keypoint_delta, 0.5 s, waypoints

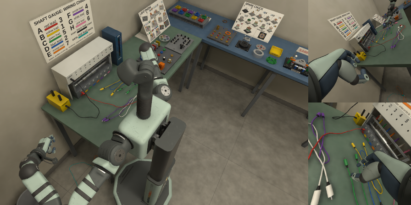R -70 1170 1094, 0 98 -20, -100 0 2, 14, tips 13 21 105, 12 58 106, 5 37 62, -8 34 55. L -432 1005 475, 18 91 37, 21 33 -92, 14, tips 14 -21 90, 14 -58 92, 5 -37 62, -8 -34 56. Base. Camera 2106, 7 79 62, 100 -8 0

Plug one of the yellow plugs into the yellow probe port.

R362525509449485449452485489t500499499i500500500m500500500r500500500 L499501499498498505500501496t500500500i500500500m500500500r500500500 B500500500
